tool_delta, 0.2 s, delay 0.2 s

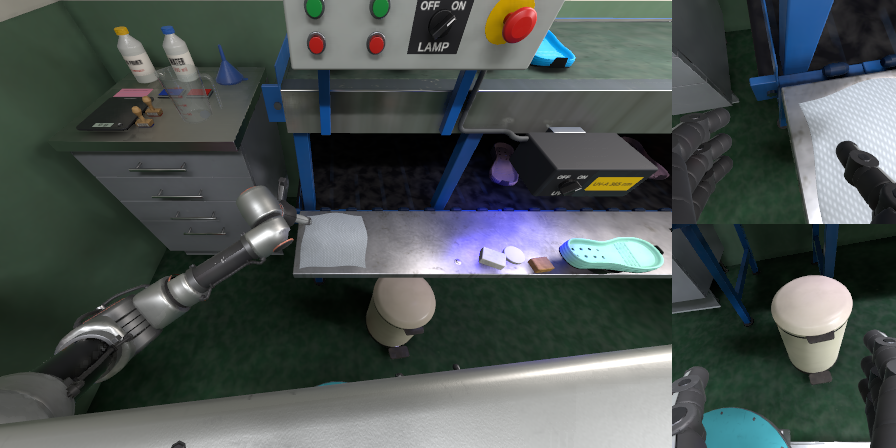R 238 740 70, -11 60 79, 99 12 4, 126, tips 0 -75 145, 23 74 147, 0 74 147, -23 74 147. L -138 598 480, 13 84 54, 97 1 -24, 89, tips 0 54 145, 23 -53 147, 0 -53 147, -23 -53 147. Base. Head -6 53. Camera 1335, 0 79 61, 100 0 0

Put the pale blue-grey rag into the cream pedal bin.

R500500500 L492589464492488514501t500501500i500500500m500500500r500500500 B500500500
